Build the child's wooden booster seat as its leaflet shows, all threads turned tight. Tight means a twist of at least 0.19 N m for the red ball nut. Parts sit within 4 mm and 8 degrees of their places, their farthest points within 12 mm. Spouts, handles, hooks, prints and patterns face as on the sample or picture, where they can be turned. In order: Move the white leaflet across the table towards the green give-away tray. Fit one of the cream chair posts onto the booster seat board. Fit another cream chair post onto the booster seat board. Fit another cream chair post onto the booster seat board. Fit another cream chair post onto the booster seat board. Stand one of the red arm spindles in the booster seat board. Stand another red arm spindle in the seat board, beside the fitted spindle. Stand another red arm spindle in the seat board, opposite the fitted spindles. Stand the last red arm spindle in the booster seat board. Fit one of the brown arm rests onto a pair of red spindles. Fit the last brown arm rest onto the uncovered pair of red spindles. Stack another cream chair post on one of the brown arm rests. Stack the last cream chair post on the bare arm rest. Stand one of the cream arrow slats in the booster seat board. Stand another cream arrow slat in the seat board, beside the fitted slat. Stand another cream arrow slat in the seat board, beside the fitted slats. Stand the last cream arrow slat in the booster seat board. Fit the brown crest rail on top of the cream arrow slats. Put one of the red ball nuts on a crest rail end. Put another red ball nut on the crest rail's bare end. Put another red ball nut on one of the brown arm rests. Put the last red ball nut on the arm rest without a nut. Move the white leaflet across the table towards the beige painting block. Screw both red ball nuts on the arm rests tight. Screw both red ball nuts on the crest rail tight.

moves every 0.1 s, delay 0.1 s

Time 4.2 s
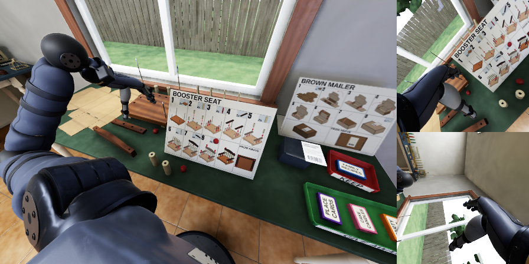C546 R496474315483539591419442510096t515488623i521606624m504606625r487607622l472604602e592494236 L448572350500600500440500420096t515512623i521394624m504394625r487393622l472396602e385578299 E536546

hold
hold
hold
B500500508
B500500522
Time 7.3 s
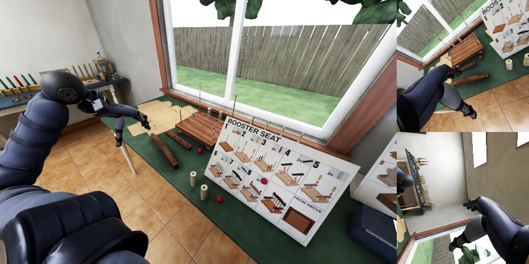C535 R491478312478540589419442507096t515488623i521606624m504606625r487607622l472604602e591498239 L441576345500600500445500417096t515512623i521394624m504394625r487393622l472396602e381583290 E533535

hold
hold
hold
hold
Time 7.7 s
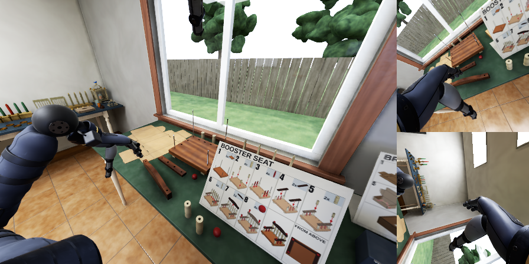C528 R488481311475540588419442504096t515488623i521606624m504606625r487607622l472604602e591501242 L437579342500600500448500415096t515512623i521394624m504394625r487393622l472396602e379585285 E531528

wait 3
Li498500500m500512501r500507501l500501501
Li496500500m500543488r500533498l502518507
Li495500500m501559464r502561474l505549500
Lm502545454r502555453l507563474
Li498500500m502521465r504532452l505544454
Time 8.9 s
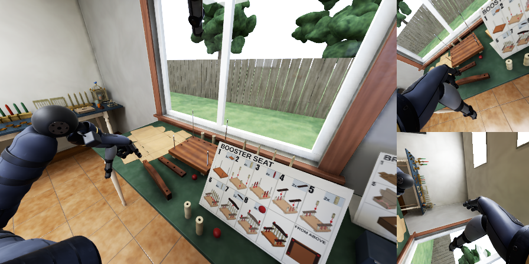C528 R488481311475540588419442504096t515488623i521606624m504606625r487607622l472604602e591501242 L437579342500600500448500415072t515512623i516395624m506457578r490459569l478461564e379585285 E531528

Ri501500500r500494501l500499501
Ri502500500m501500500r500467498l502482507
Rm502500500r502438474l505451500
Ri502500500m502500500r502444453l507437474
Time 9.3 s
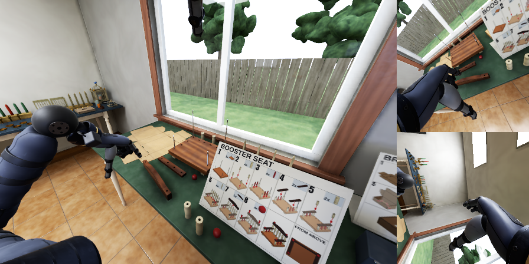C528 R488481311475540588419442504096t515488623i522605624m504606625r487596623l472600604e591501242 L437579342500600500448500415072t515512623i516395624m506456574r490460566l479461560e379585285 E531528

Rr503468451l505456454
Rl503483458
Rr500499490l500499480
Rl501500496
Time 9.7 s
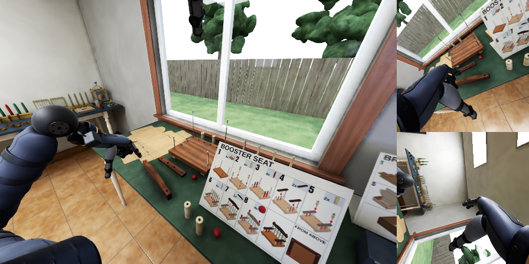C528 R488481311475540588419442504096t515488623i524605624m506606625r490539572l478538567e591501242 L437579342500600500448500415072t515512623i516395624m506456574r490460566l479461560e379585285 E531528

R504501499499501501500t500507501i500490501m500492500r500501496l501501498 L501501501499500499500t500493502i499507502
R511505499497502503500t500512501i500485501m500488500 L501503505497498496500t500488501i500511501
R522509498494504506500t500512501i500486500m500488500 L502507509495497493500t500489501i500511501
R532514498491507508500t500513500i500489500m500488500l500500499 L505510514493496490500t500489500i500511500
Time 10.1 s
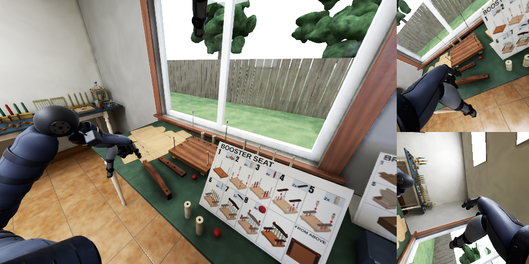C528 R490482311476542588420440506089t515494624i524596626m506599625r490540567l479539560e593501241 L437580343503600498449500414063t515506625i515401626m506456574r490460566l479461560e379585285 E531528

R539516497490508510500t500512500i500488500m500488500 L508512517491496487500t500490500i500512500
R542518497489509511500t500513500i500487500m500488500e528514482 L510514519490496486500t500488500i500512500
R543518497488509511500t500512500i500488500m500488500e527515480 L513515521489496486500t500489500i500511500
R542518497488509511500t500511500i500488500m500488500e525516480 L517516522488496486500t500490500i500512500
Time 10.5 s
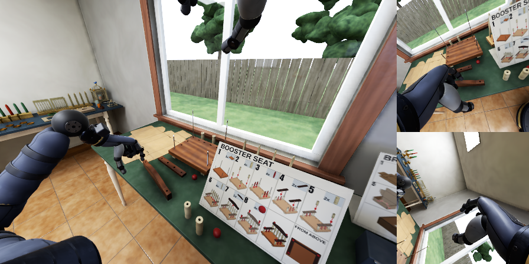C528 R506489310479551584432431524058t515509624i524580625m506584625r490540566l479539559e604507235 L441585349521597485454496411041t515493625i515416625m506456574r490460566l479461560e379586286 E531528

R543518497488509511500t500510500i500495500m500488500e524517479 L523516522488497487500t500490500i500512500
R543518497488509511500t500509500i500495500m500495500e523518479 L529516523487499487500t500491500i500505500
R543519497488509511500t500502500m500495500e521518478 L535515524486500488500t500491500i500505500
R543519497488509511500t500503500 L542513525486501490500t501493499i501511498m500500499r500500499l500500499
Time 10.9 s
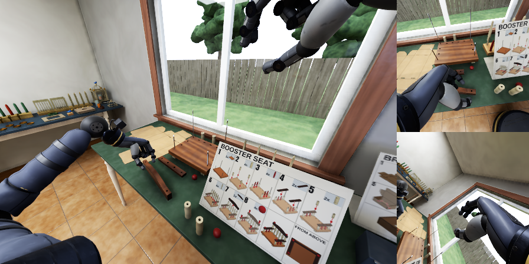C528 R527499308479562575452427548032t515523624i524570625m506571625r490540566l479539559e617517224 L454593360543583465455486412022t515479625i515429626m506457574r490460566l479461560e380577295 E531528

R543518497488509511500t500506499i499496499m500495499 L546511524487501492500t500499500i500503500m500500501r500499500l500500499
R544518497488509511500t500502500i500499500m500499500 L549508522487502495500t500492498i500508498m500500499r500500499
R544518497488509511500 L550505519488502497500t499500500i499496501m500500501r500500501l500500501e533443544
R544518497488509511500i500502500 L552501518490502499500e543453544
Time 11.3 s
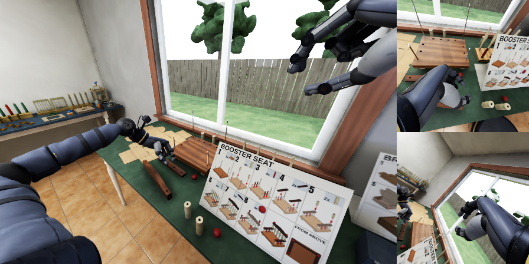C528 R544506306478570567470429564025t515527624i523567625m506567625r490540566l479539559e623524216 L471596368549571449451474417014t515474624i516435625m506457574r490460566l479461559e387559309 E531528

R543519498488509512500i500501500 L553498516491503502500e550463542
R543519498488509512500 L554495515492503505500
R544519497488509511500 L553494513494501507500
R544518497489509511500 L550493510496500508500
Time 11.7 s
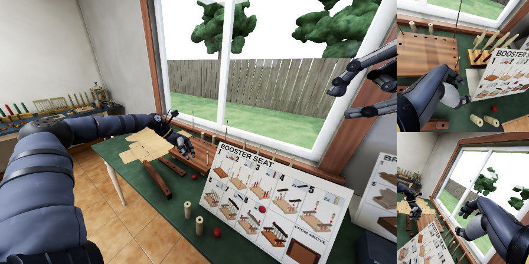C528 R563515304472577557492439579028t515525624i524568625m506568625r490540566l479539559e628532206 L494596375544564437449461424015t515474624i515432626m506457575r490460566l478461560e408541327 E531528

R543518496489509511500e504513480 L539497504497500508500
R543518497488509511500e502509482 L523504495
R541519497488509510500 L510507492500499501500
R538521498488509510500 L502504495
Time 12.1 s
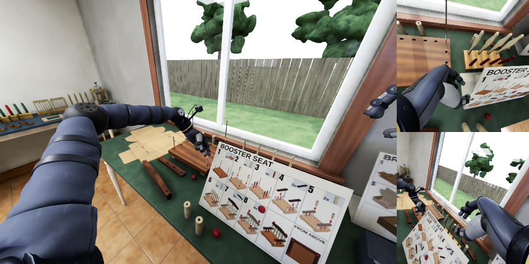C528 R585525302465581546515456589028t515525624i524568625m506568625r490540566l479539559e629540197 L511595376537565434453452426015t515474624i515432626m506457575r490460566l478461560e425535335 E531528

R536523498488509511500
R534526498488509512500
R531528498489509511500
R526531499489510511500
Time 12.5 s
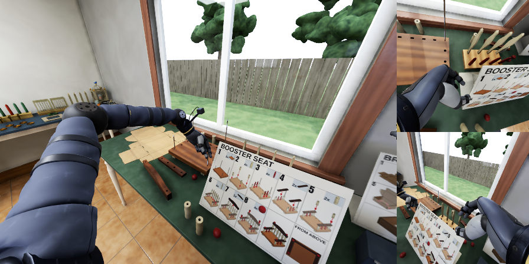C528 R598534301457582538532474591028t515525624i524568625m506568625r490540566l479539559e630543194 L512596376538565434454452425015t515474624i515432626m506457575r490460566l478461560e426535334 E531528

R521533499488509511500
R517536499488509511500
R514539500488509511500
R510542500488509511500e501507497
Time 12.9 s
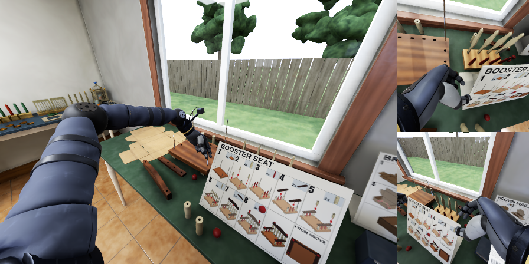C528 R609551300446579530549500587028t515525624i524568625m506568625r490540566l479539559e631549192 L512596376538565435454452425015t515474624i515432626m506457575r490460566l478461560e426535334 E531528

R506544500489509511500e500505496
R503546500489509511500
R501547500488509511500
R501548500488509511500
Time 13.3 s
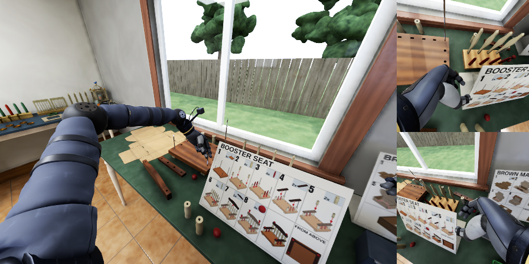C528 R611570300436573524558524578028t515525624i524568625m506568625r490540566l479539559e631552191 L511595376538565435454452425015t515474624i515432626m506457575r490460566l478461560e426535334 E531528

R499547501489508511500
R496545502490508509500
R493538502493506507500
R489526503496503504500
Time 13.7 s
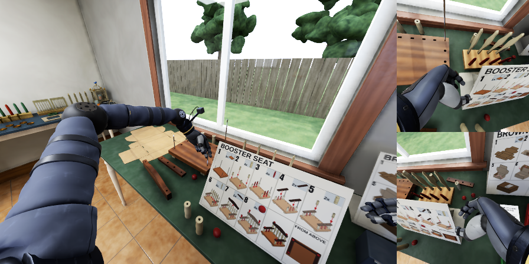C528 R610591300428566521561545565028t515525624i524568625m506568625r490540566l479539559e632556193 L511595376538565435454452425015t515474624i515432626m506457575r490460566l478461560e425535334 E531528

R490514503
R495505501
hold
hold
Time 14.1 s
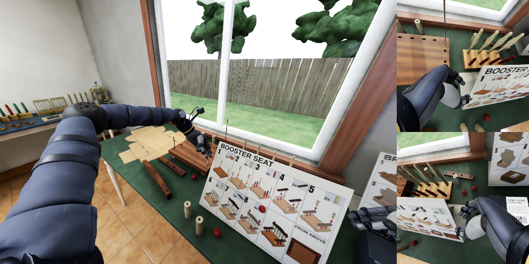C528 R606596301427565521561548563028t515525624i524568625m506568625r490540566l479539559e632557194 L511596376538565435454452425015t515474624i515432626m506457575r490460566l478461560e426535334 E531528

R500499500
hold
hold
hold
R500499500
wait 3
E494502
E471510
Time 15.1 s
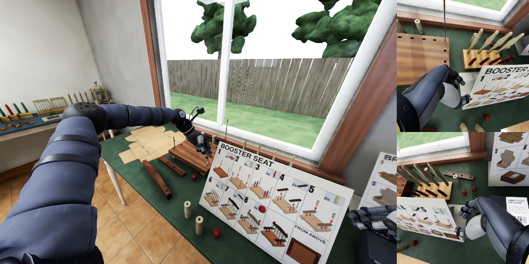C528 R606596301427565521561548563028t515525624i524568625m506568625r490540566l479539559e632557194 L511596376538565435454452425015t515474624i515432626m506457575r490460566l478461560e426535334 E531528

E439521
E408532
E389538
E389539
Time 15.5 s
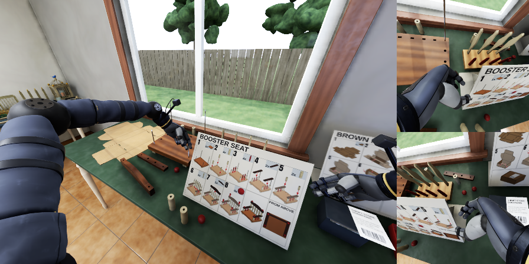C532 R589594323424565505547548574028t515525624i524568625m506568625r490540566l479539559e636555223 L480594375551565444471452417015t515474624i515432626m506457575r490460566l478461560e405533317 E519532

E407532
E440521
hold
hold
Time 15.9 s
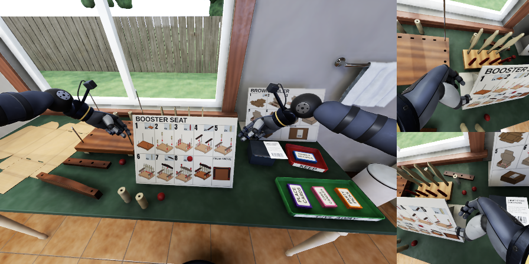C540 R542591352429565474512548587028t515525624i524568625m506568625r490540566l479539559e626552281 L421591356569565470507452413015t515474624i515432626m506457575r490460566l478461560e377530271 E495540

hold
hold
hold
hold
R493506497 L507507498
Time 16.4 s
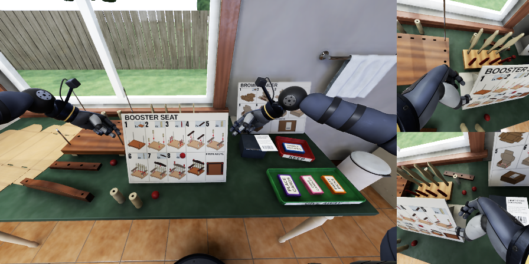C541 R537591354430565471508548587028t515525624i524568625m506568625r490540566l479539559e624552286 L416590352570565473511452413015t515474624i515432626m506457575r490460566l478461560e375530266 E492541

R486513494499501500500e497497504 L513513496499501500500
R482517493e495498507 L516517494
R482515493e496504507 L517517493
R484515493e495504507 L516514493
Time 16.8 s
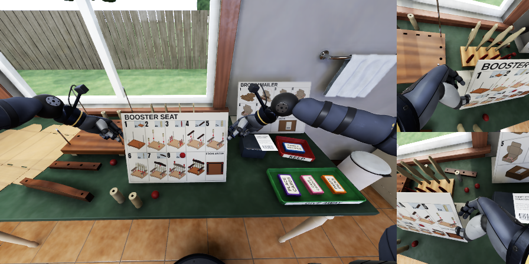C541 R531596351430565471509549587028t515525624i524568625m506568625r490540566l479539559e622551288 L422596350570565471510451413015t515474624i515432626m506457575r490460566l478461560e375531267 E492541

R488512494 L513511495
R493506496 L507507497
hold
R500500500
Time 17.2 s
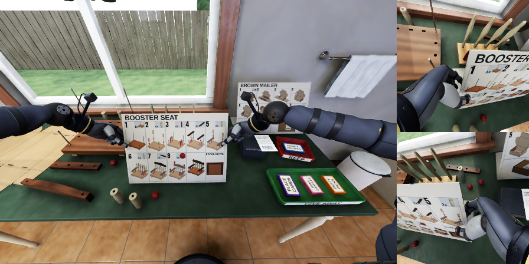C541 R526600349430565471509549587028t515525624i524568625m506568625r490540566l479539559e621553290 L426601349570565471510451413015t515474624i515432626m506457575r490460566l478461560e375531268 E492541

Rt500505500i500496500m500496500 L500499500t500496500i500505500
Ri500495500m500495500 Lt500495500i500506500
Rt500505500i500495500m500495500 Li500506500
Rt500505500i500495500m500495500 Lt500496500i500506500
R500500500t500504500i500495500m500495500 Lt500497500i501506500
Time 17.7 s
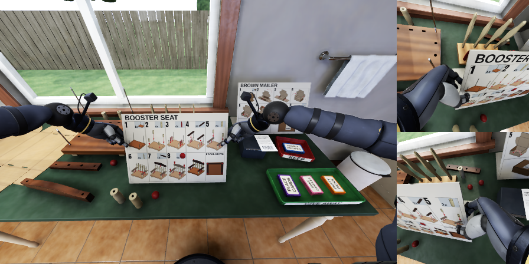C541 R526601349430565471509549587018t515530624i524563625m506563625r490540566l479539559e621553290 L426601349570565471510451413008t515470624i515438626m506457575r490460566l478461560e375531268 E492541

Rt500504500i500495500m500495500 Lt500497500i501506500
Rt500505500i500495500m500495500 Lt500496500i501507500
Ri500495500m500495500 Lt500496500i501506499
Rt500505500i500495500m500495500 Lt500496500i501506499
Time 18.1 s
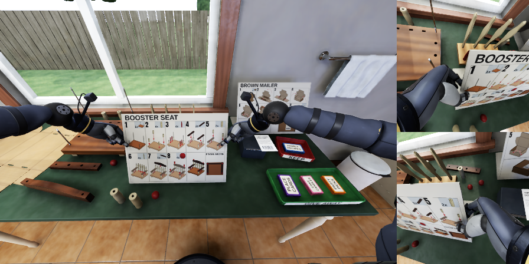C541 R526601350430565471509549587007t515535625i524557626m506557626r490540566l479539559e621553291 L426600349570565471510451413000t515466624i516445626m506457575r490460566l478461560e375531268 E492541

Rt500505500i500494500m500494500 Lt500496500i500502499
Rt500505500 Lt500496500
Rt500503498i499499499m500498498 Lt500498499i500503499m500500499l500500499
Rt501508496i499498498m500497497r500500498l500500498 Lt500495498i501508497m500500498r500500498l501500498
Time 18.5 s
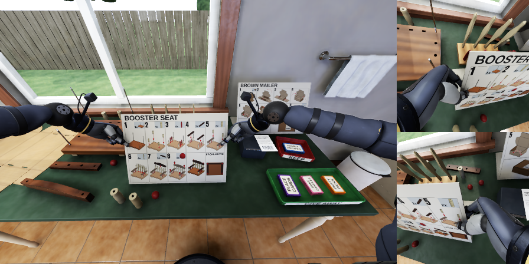C541 R526601350430565471509549587000t515538625i524552626m506553627r490540566l479539559e621553291 L426600349570565471510451413000t515462625i516447626m506457575r490460566l478461560e375531268 E492541

Rt501513495i499496498m500495496r500500497l501500497 Lt501491497i502513496m500500497r500500497l501500497
Rt501511496 Lt501490497m500500497
Rr500500497l501501497 Li502511496m500500497r500500497l501500497
Rr500500497 Lt501489496m500500497r500500497
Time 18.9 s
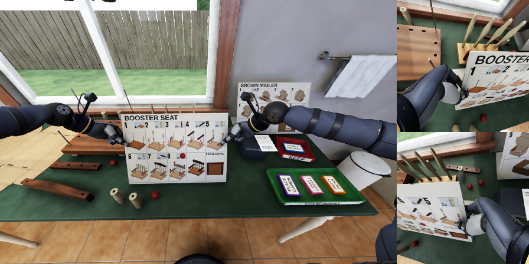C541 R526601349430565471509549587000t515539624i524553625m507554625r490540563l479539557e621553290 L426601349570565471510451413000t515463624i517449625m506457572r490460564l479461557e375531268 E492541

Rl500500498 Li502511496m500500497l501499497
R501500500r500500497l500500498 Lm500500497r500500497
Lm500500497l500500498
Rr500501497l500501498 Lm500500497r500499497l500500498
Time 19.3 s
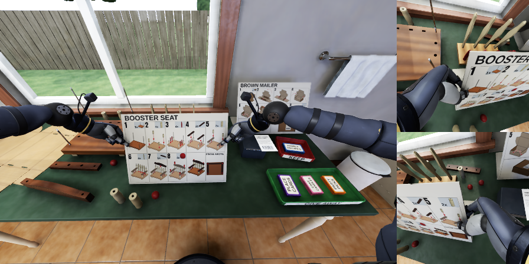C541 R526601350430565471509549587000t515539624i524553625m507554625r490540560l479540554e621553290 L426601349570565471510451413000t515462624i517449625m506456568r490460561l479460554e375531268 E492541

hold
Lm500500497r500499498l500499498
R501496499t501510497m499494497r500501498l500501498 L500495500
R500488499 L500488500m500499498r499499498l500499499
R500482500 L500483500
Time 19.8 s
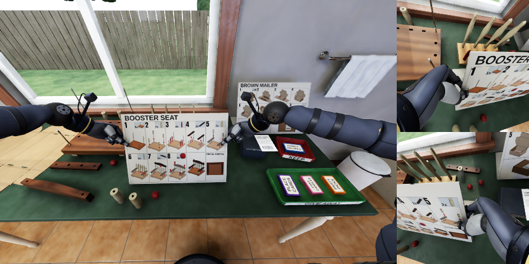C541 R526600349430565471509549587000t515539624i524553625m507554625r490541557l478541552e621553290 L426600349570565471510451413000t515463624i517450625m506456564r490459557l479460552e375531267 E492541

R500482500i498496498r500502499 L499483499
R500486500 L499486500r500498499l500499500
hold
R501498500 L500498500
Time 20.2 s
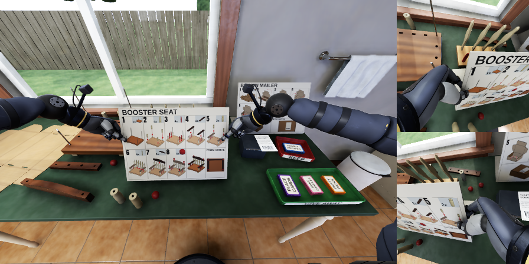C541 R526594350430565471509549587000t515539624i523553625m506554625r490543556l478542551e621551290 L426593349570565471510451413000t515463624i517450625m506455563r490458556l478459551e375528266 E492541

hold
hold
R500492499 L499492499
R501484499 L500484499
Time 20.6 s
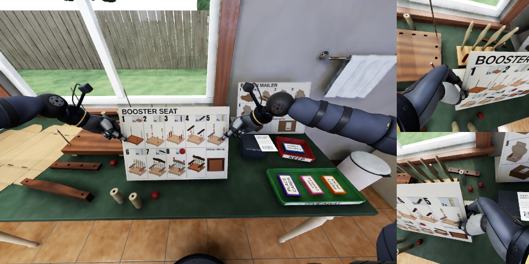C541 R526593349430565471509549587000t515539624i523553625m506554625r490543556l478542551e621551290 L426593349570565471510451413000t515463624i517450625m506455563r490457556l478458551e375528266 E492541

R503477498 L502477498
R507473496 L506473496
R514473491 L513473492
R520478487 L520478486
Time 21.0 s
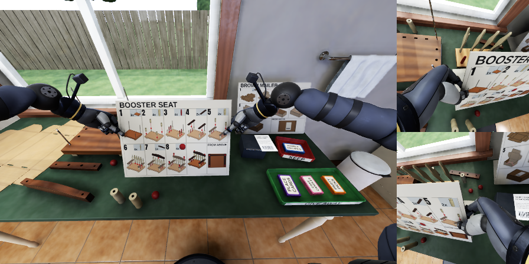C541 R528584349430565471509549587000t515539624i523553625m506554625r490543556l478542551e622549289 L428584348570565472510451413000t515463624i517450625m506455563r490457556l478458551e376524264 E492541

R526486483 L525486482
R529494481 L528493481
R529497481 L529497481
R530499481 L529499481
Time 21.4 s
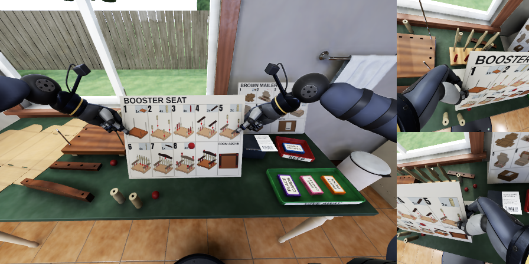C541 R540578341430565471509548587000t515540624i523553625m506554625r490543556l478542551e630550275 L440578340570565472510451413000t515463624i517450625m506455563r490457556l478458551e377518259 E492541

R530500481 L528499480
R529500480 L529499480
R530499480 L529500481e503494499
R530499481 L529500481
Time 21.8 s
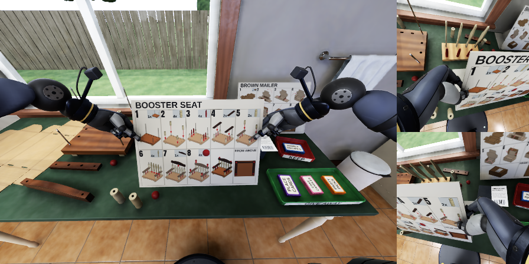C541 R552578332430565471509548587000t515540624i523553625m506554625r490543556l478542551e635553261 L453577331570565472510451413000t515463624i517450625m506455563r490457556l478458551e379513258 E492541

R529500482 L528500481
R528502481 L527502481e508490502
R526509483 L525509482e506496506
R522516486e502509474 L521516486e507497509
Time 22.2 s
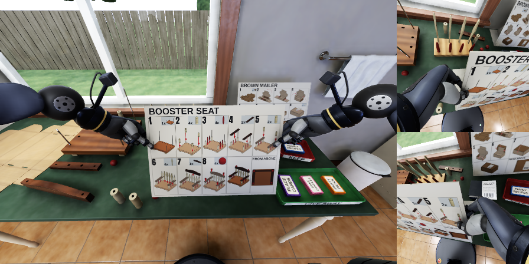C541 R564578325430565471509549587000t515539624i523553625m506554625r490543556l478542551e637555250 L464578324570565472510451413000t515463624i517450625m506455563r490457556l478458551e381510258 E492541

R514523491 L513524492e504504512
R506528496 L506529496e502508514
R502529499 L501529499e502507514
R500527500 L499527500e501509513
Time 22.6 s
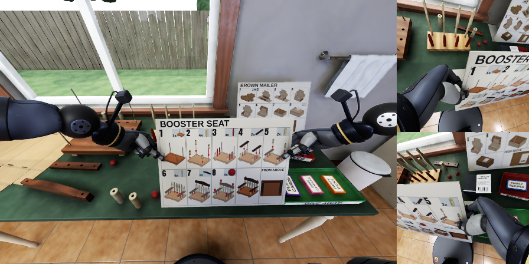C541 R570590320430565471509549587000t515540624i523553625m506554625r490543556l478542551e637558240 L470589319570565471510451413000t515463624i517450625m506455563r490457556l478458551e384511265 E492541

R500522500 L499523500e500511511
R501517500 L500517500e501508509
R501512500 L499512500
R500509499t501507498i500497499m500495498 L499509499t501491497i501508497
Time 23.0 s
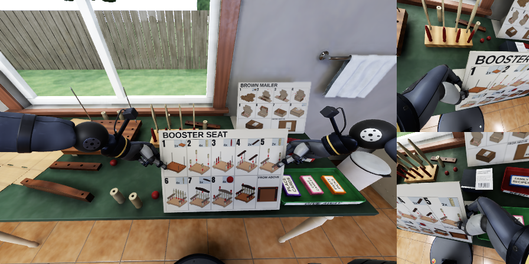C541 R570598320430565471509549587000t515540624i523553625m506554625r490543556l478542551e637558239 L470598319570565471510451413000t515463624i517450625m506455563r490457556l478458551e384514268 E492541

Rt500502499i500499499m500498499 L499505499t500497499i500503499
Rt500499500i500501500m500501500 Lt500501500i500499500
Rt500498500i500502500m500502500 Lt500502500i500498500
R500500500t500497500i500503500m500503500 Lt500503500i500497500
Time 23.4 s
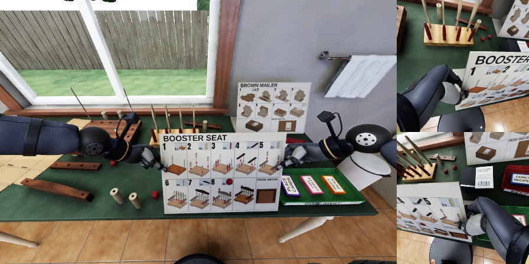C541 R570601320430565471509549587001t515538624i523554625m507554626r490543556l478542551e637558239 L470601319570565471510451413000t515463624i517448626m506455563r490457556l478458551e385515270 E492541

Rt500496500i500504500m500504500 Lt500504500i500496500
R500500500t500488500i500513500m500512500r500498504l500499504 Lt500512500i498485500m500499503r500502504l501502502
Rt500490500r500499504l500499503 Li498485500m500501504r500501503l501503503
Rr500498507l501498506 Lt500506500m500501508r500502507l501502505
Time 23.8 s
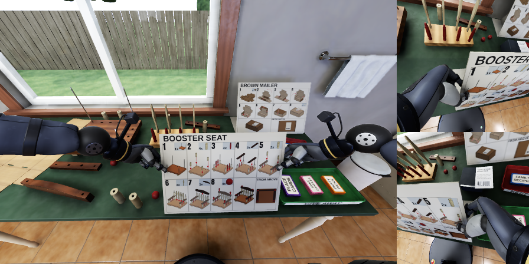C541 R570601320430565471509549587017t515531624i523562625m507563626r490542558l478541552e637558239 L470600319570565472510451413009t515471624i516439626m506455564r490458558l479459552e385515270 E492541

Rt500497500l500499503 Lr500500504
Rr500500504l500500503 Li500499500m500499504r500501503l500500503
Rr500500502l500500502 Lm500500502r500500502
Rr500500502 Lm500500502r500500502l500500502
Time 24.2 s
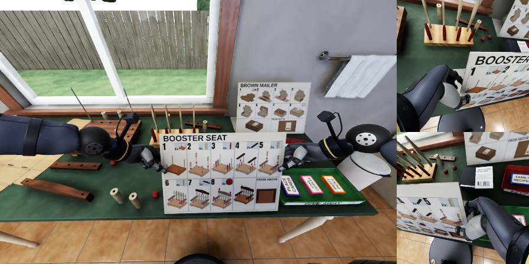C541 R570601320430565471509549587027t515526624i523568625m507568626r490541564l478540558e637558239 L470600319570565472510451413016t515475624i515431626m506456572r490459563l479461557e385515270 E492541

Lm500500502r500500502
Rr500500502l501500501 Lm500500502r500500502l500500502
hold
Lr500501501
Rl500499501 Lr500501501 E502500
E519500
E548501
